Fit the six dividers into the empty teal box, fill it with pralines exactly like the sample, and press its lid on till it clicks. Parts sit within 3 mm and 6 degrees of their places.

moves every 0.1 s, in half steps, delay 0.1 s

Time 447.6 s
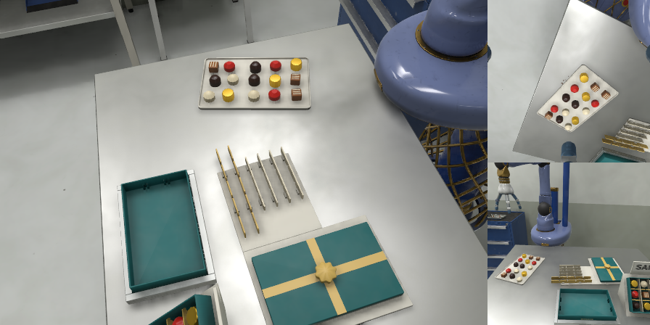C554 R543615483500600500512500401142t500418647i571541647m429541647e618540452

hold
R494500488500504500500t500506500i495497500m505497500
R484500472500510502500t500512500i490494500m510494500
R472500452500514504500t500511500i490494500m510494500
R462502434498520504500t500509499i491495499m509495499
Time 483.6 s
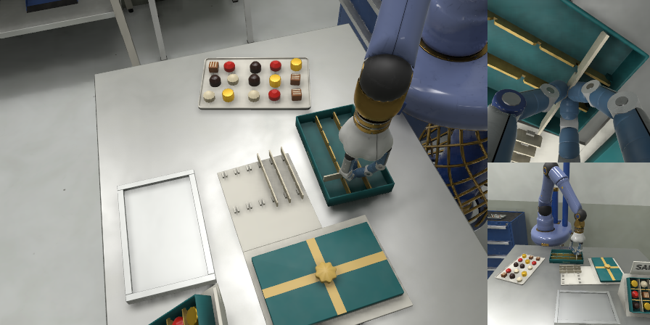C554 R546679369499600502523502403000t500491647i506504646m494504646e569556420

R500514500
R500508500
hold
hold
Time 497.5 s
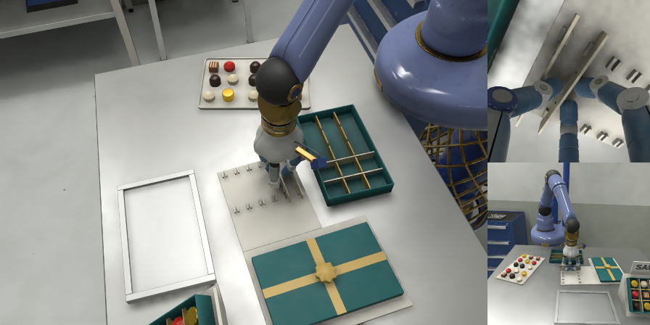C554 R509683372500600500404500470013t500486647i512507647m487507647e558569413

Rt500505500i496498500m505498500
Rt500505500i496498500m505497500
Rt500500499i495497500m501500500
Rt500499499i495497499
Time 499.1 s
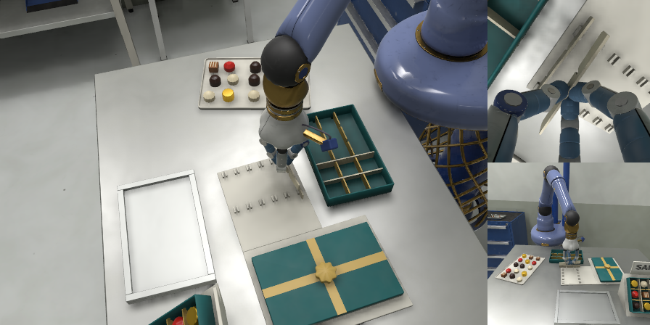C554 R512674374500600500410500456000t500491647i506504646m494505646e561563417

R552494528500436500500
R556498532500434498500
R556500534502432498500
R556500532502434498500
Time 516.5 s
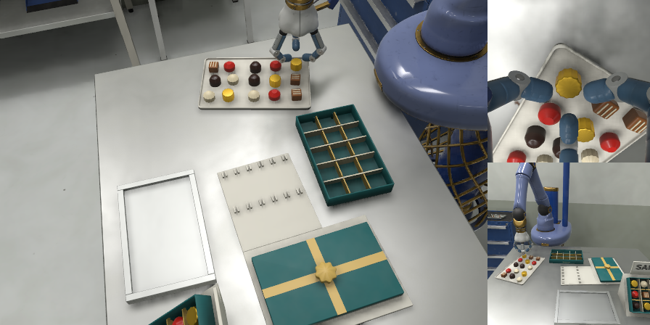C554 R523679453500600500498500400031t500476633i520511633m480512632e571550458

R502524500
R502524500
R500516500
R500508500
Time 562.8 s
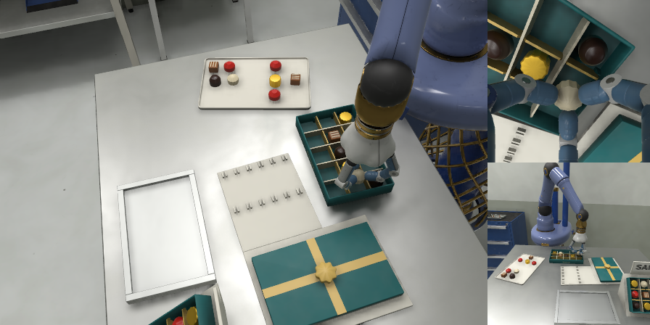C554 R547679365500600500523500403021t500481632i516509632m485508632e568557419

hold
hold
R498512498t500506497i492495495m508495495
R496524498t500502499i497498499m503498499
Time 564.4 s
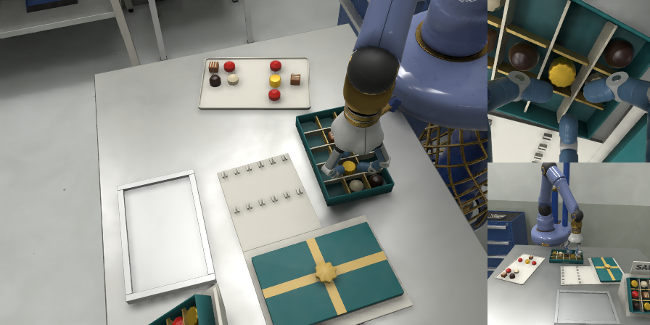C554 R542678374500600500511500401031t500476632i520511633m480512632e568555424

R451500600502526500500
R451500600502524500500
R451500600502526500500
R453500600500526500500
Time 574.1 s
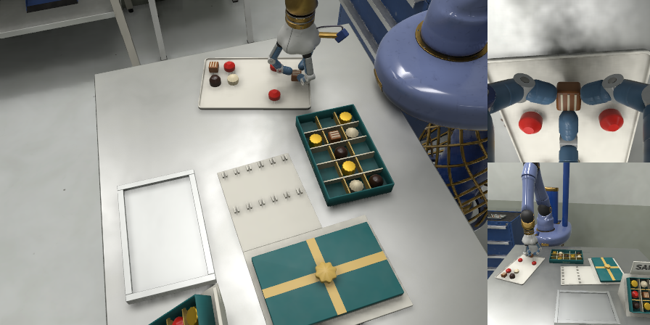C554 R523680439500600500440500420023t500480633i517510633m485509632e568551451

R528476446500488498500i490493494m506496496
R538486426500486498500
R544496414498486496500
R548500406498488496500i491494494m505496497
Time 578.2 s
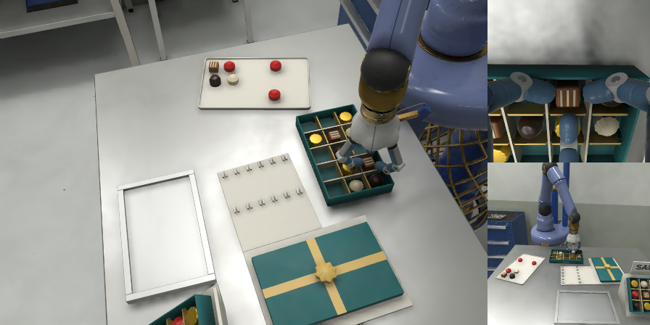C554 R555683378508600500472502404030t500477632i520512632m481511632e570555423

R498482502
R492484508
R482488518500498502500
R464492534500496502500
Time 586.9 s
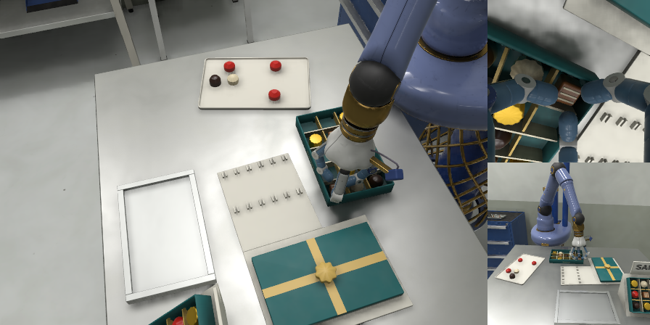C554 R537683363487598488404485478025t500480632i519510633m482510633e576557411

R500498500t500496500i501501500m498501500
R500494500
R500488502
R500482502m499501500
R496482506
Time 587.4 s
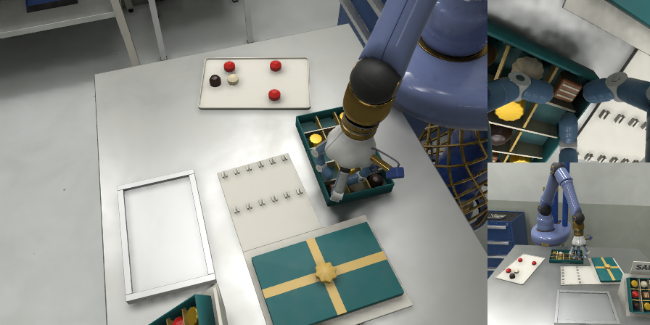C554 R537681363487598488404485478030t500476632i520511633m480511633e577556412

R490488514500498498500t500500501
R478492532502496496500
R466494554504496496500
R454498572504496498500
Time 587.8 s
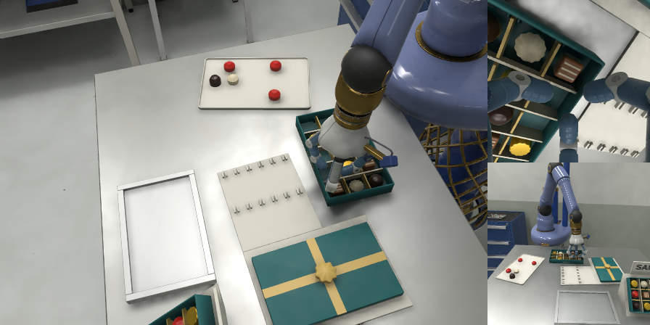C554 R533678368489599489404487476031t500476633i520511633m480511633e576555416

R446500584504496498500
R442500590504496496500
R440500594504496496500
R440500592504496496500
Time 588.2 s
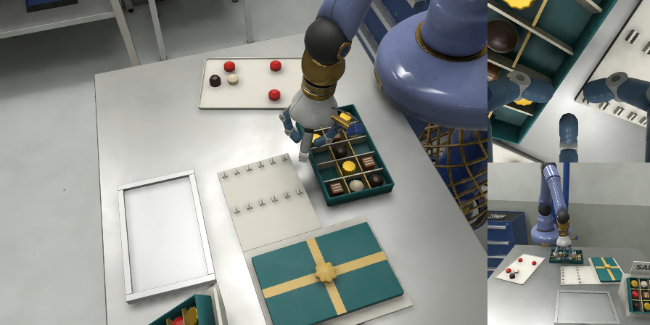C554 R522678387492599491404489473031t500476633i520511633m480512633e570554425

R440500592506496496500
R440500592506496498500
R442498592504496498500
R442498592504496496500
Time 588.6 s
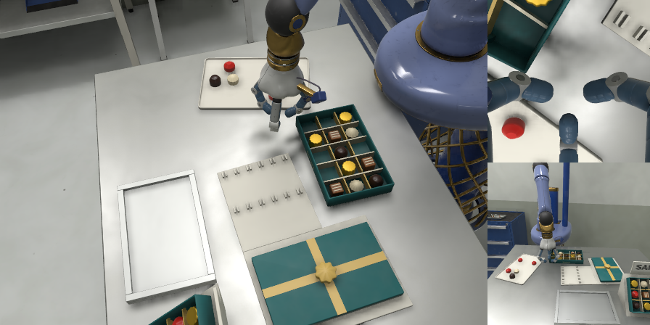C554 R508678407494600494405493469031t500476633i520511633m480512633e563556434

R442500592504496496500
R440500590504496498500
R440500592506498498500
R444500586506498498500
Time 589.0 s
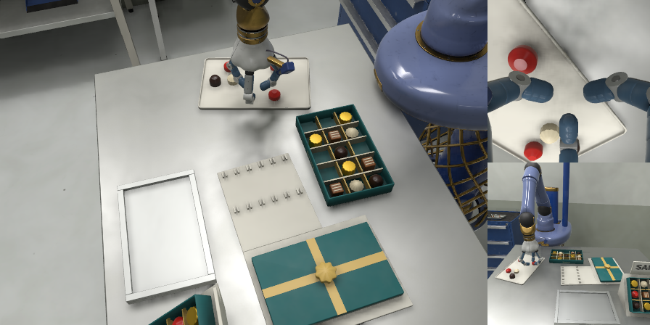C554 R496678427497600496406496466031t500476633i520511633m480512633e556559443

R452500574504496498500
R464500556504496498500
R476502538504498498500
R488502520502498498500
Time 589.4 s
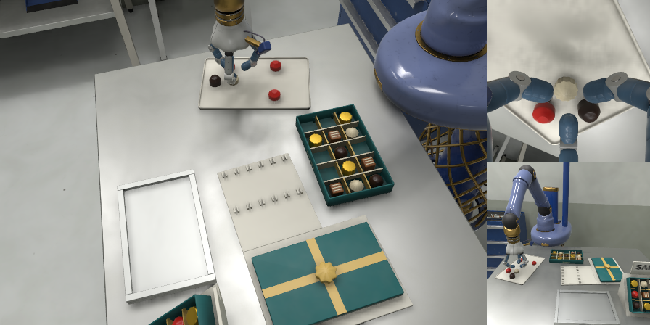C554 R486678441500600499407500464031t500476633i520511633m480512633e550564450

R496502508
hold
hold
hold
R500520498
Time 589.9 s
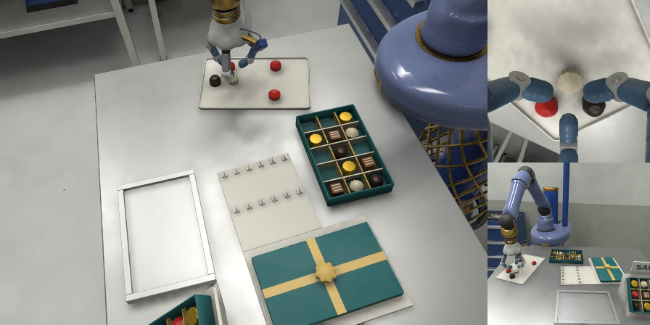C554 R485679443501600500407500463031t500476633i520511633m480512633e549566451

R498540498
R498538498
R500522498
R502508500500500502500
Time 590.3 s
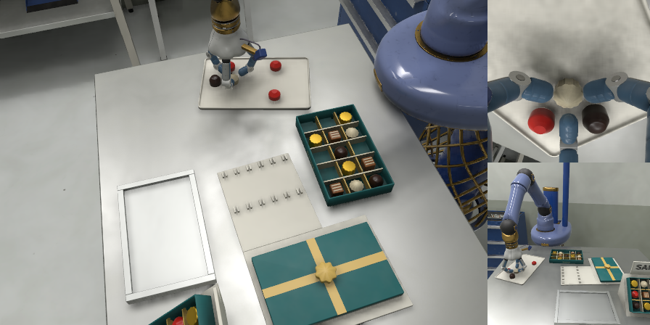C554 R485685443501600500407501463031t500476633i520511633m480512633e546569450

hold
hold
R500500500
Rt500503500i497499500m503499500
Rt500505500i496498500m505497500
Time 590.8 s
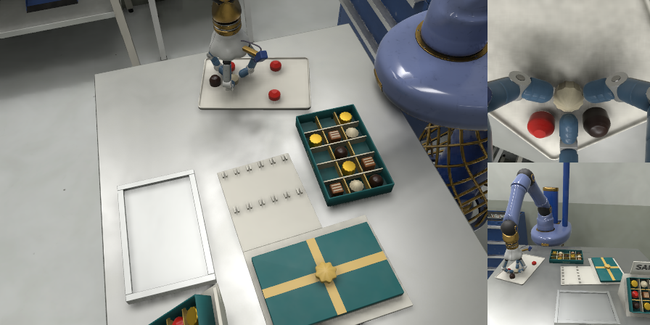C554 R485686443500600500407500463030t500476633i520511633m480512633e546569450

Rt500505500i496498500
Rt500504500i496497500m505497500
Rt500499500i498499500m501500500
Rt500502498i496498497m505497497
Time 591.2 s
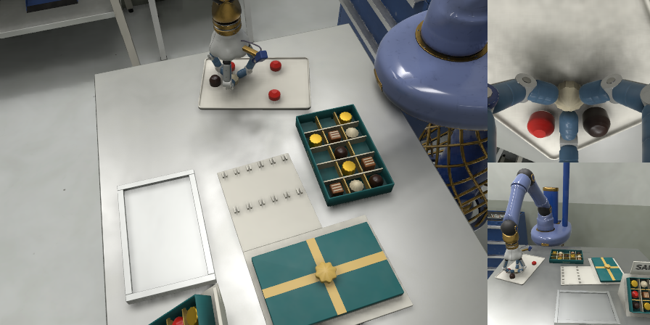C554 R485686443500600500407500463021t500481633i516509633m484509633e546569450

R500500500i495498496m505497496
R500488500t500504498i495497497m505497497
R502476498i494497497m506497497
R508468492500502500500t500505497m507496496
R514466482i493496496
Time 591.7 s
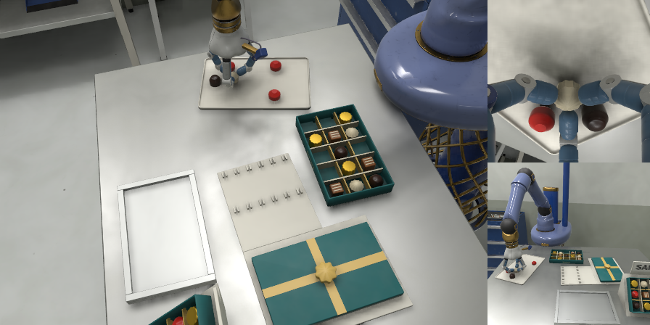C554 R485683443500600500407500463021t500481633i516509632m485509633e547568450

R528474464500502500500t500506497m508495495
R540482446500504500500t500506496i491495494m509495494
R552492432500506498500
R558498426t500508495i490494493m510494493
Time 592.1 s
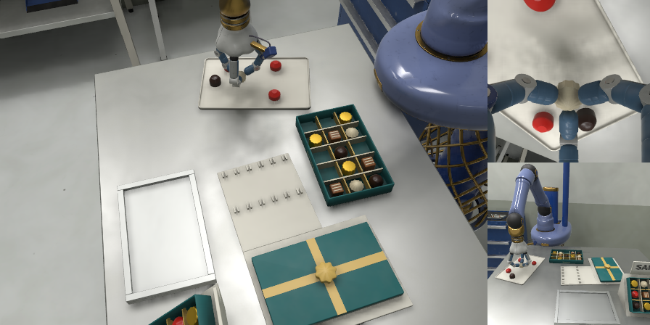C554 R491678435499600500406499465021t500481633i516509633m485509633e553562446

R562500422500504500500
R562500422500504500500t500509495i489493493m512493492
R562500422500504498500i488493492
R560500422500504498500
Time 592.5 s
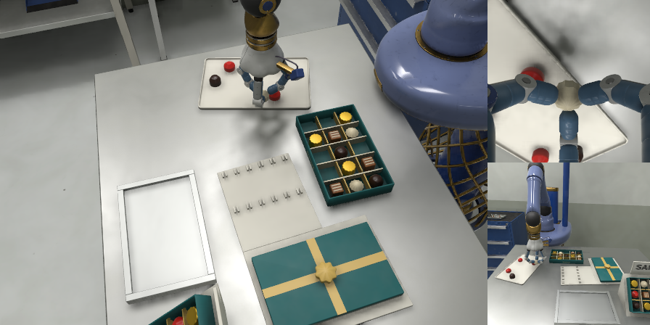C554 R504678419499600500405499469021t500481633i516509633m485509633e559557438

R562498420500504500500
R564500420498504500500
R562500420498506498500
R558500422
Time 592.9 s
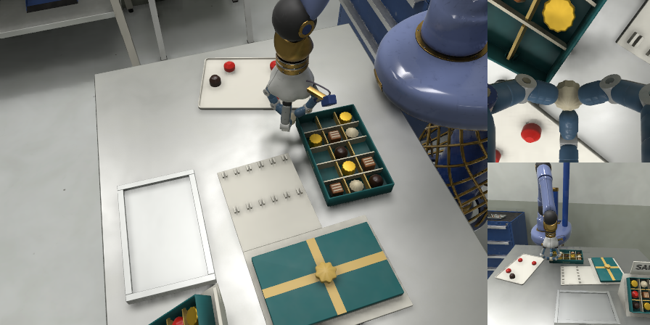C554 R518678401499600500404499472020t500481633i516509633m485509633e566555430

R554500430500504500500
R546500444500504500500
R532506460
R518512474498502498500
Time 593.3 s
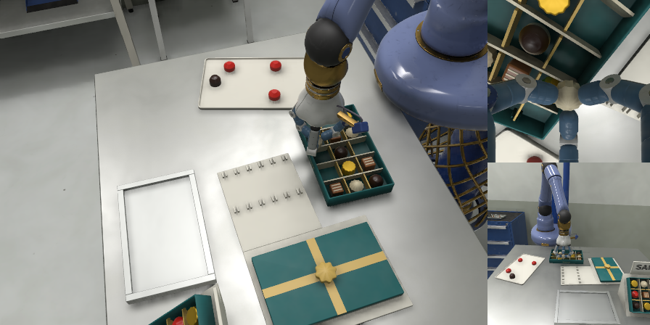C554 R529678387500600500403500475020t500481633i516509633m485509633e571554423

R508508488
R504502498500502500500
hold
hold
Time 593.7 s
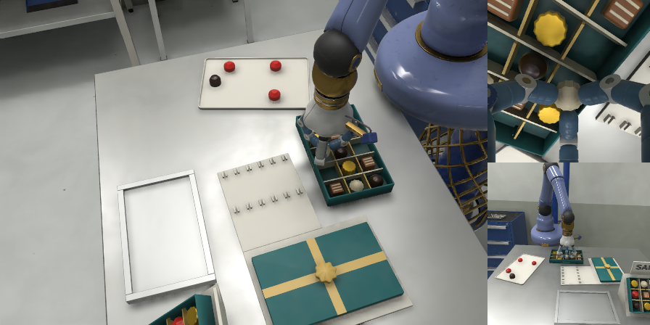C554 R532679383500600500403500477020t500481633i516509633m485509633e571555421

R496510500t500507495i491495494m509495494
R496518502t500502498i497498498m503498498
R498516502t500499500i501500500m499500500
R500508502t500498500i501501500m499501500
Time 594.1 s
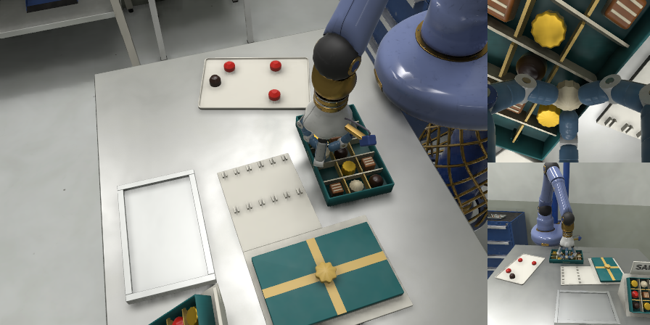C554 R532681383500600500403500477021t500481633i516509633m485509633e570556420

R500502500t500498500i502501500m498501500
R500498500t500496500i504503500m495503500
R500490500
R498484502
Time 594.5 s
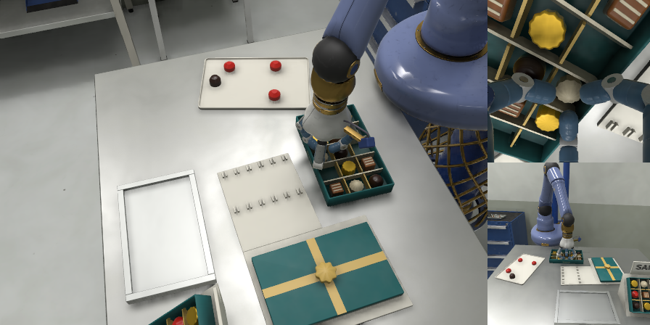C554 R532682383500600500403500477026t500478633i518510633m483510633e569557420

R492482510
R482484520
R464488536
R448492552
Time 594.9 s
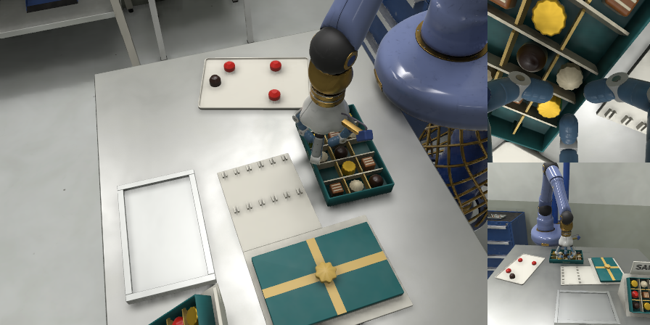C554 R530679385500600500403500477031t500476633i520512633m480512633e570555422

R436498568500498500500
R430500574
R426500578
R424500580
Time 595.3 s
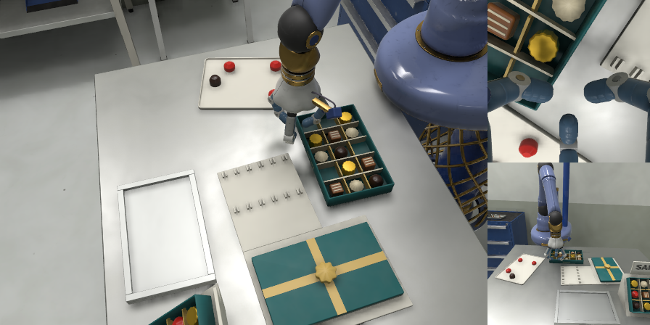C554 R517678399500600500403500476031t500476633i520512633m479512633e564556429

R426500578
R428500578
R424498578
R424498578
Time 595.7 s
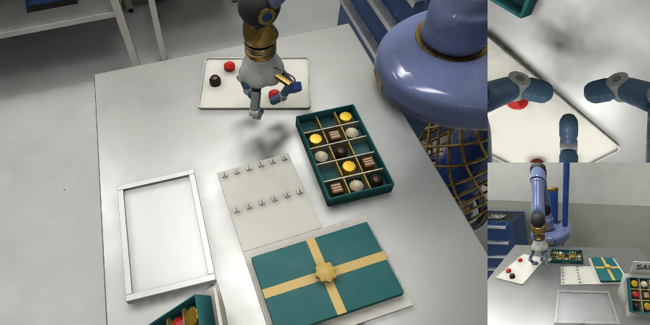C554 R500678416501600500403500476031t500476633i520512633m479512633e557560437

R426500578
R428500576
R436500568
R446500558
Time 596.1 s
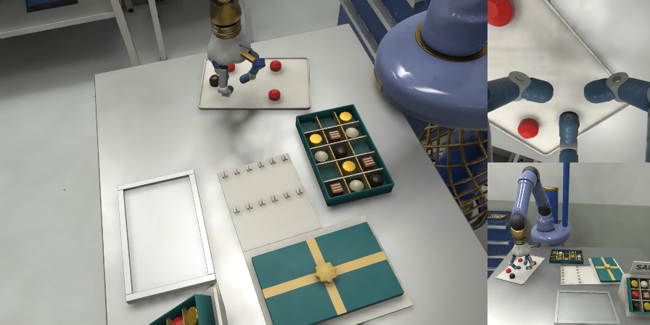C554 R484678432501600500403501476031t500476633i520512633m479512633e548567444

R462500540
R476502524
R490502510
hold
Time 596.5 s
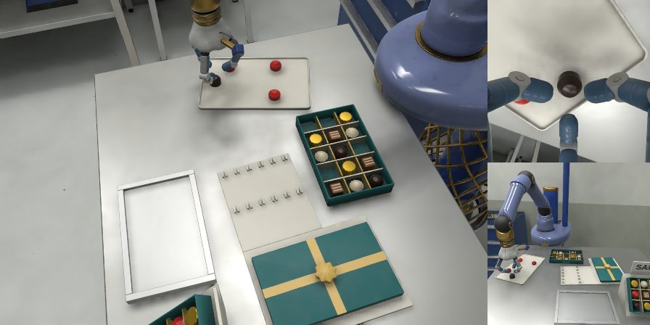C554 R475678442501600500403500476031t500476633i520512633m479512633e543572449

hold
hold
R498522500
R498542500
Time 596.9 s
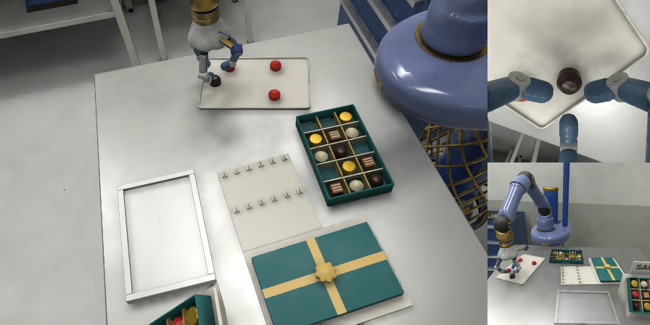C554 R475678442500600500403500476031t500476633i520512633m479512633e543572449

R498538500
R500520500
R502508500
hold
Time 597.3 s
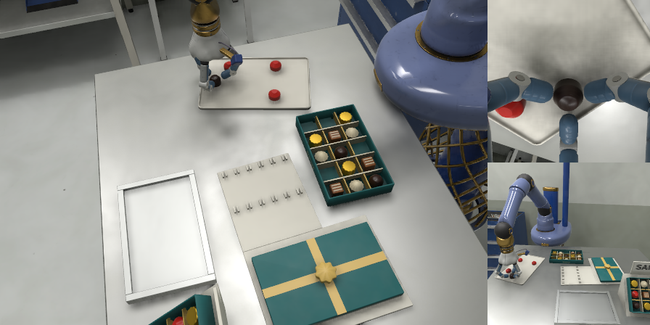C554 R474686442500600500403500476031t500476633i520512633m479512633e541576449

hold
Rt500504500i498498500m503498500
Rt500506500i496497500m505497500
Ri496497500
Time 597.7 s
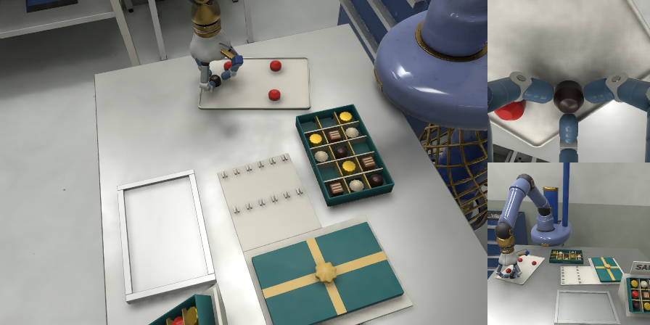C554 R474686442500600500403500476028t500478633i519511633m481511633e541576449

Rt500504500i495498500m505497500
Rt500501500i495498500m505497500
Rt500500499i497498498m503498498
Rt500504496i492496494m508496494
R500502500t500508494i488494491m512494490
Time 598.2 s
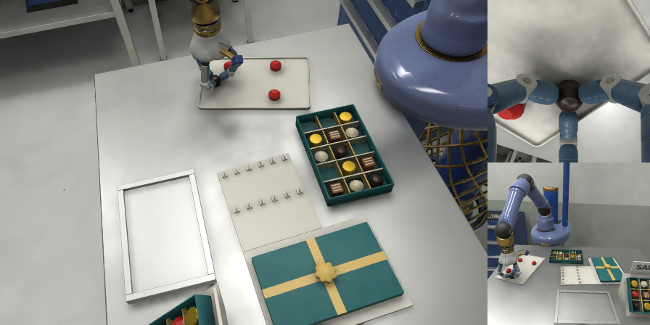C554 R474686442500600500403500476021t500481633i516509634m484509634e541575449

R500498500i488494491
R500488500
R502476498
R508466494500498500500
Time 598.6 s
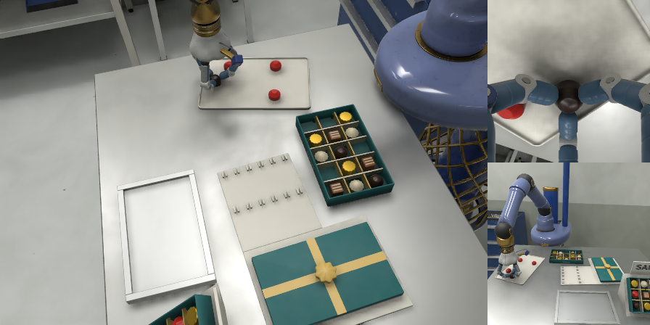C554 R474685442500600500403500476021t500481632i516509633m484509633e541575449

R518464486500496500500
R536472472500492500500
R554484460500490500500
R568492450500490500500
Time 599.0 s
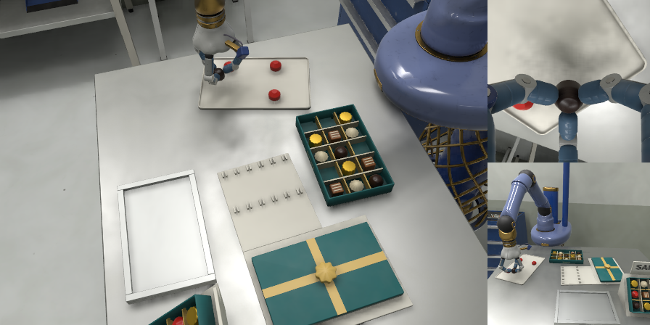C554 R479678439500600500404500473021t500481632i516509633m484509633e546569447

R578496442500492498500
R580500440500492498500
R582500440500490498500
R582500440500490498500
